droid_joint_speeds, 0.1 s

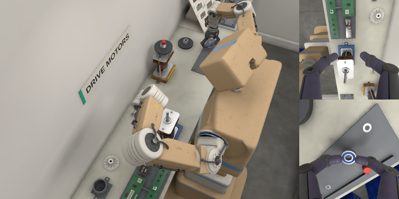R joints 92 76 -122 65 -60 13 -143, 285 -648 33, 0 0 -100, -70 -71 0, 23, tips 0 -21 130, 0 19 130. L joints 144 32 -112 127 -69 40 4, 296 216 317, 0 0 -100, 100 1 0, 46, tips 0 31 146, 0 -31 146. Torso joints 489. Base. Camera 3 687 1388, 28 -49 -83, -89 -45 -4

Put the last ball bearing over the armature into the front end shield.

[0.37, 0.35, 0.34, 1.31, -0.58, -0.63, 0.79, 0.93, 0.000, 0.000, 0.000, 0.000, 0.000, 0.000, 0.00, 0.00, 0.00, 0.00, 0.00, 0.00, 0.00, 0.63, 0.000, 0.000, 0.000, 0.000, 0.000, 0.000, 0.000, 0.000, 0.000, 0.00]
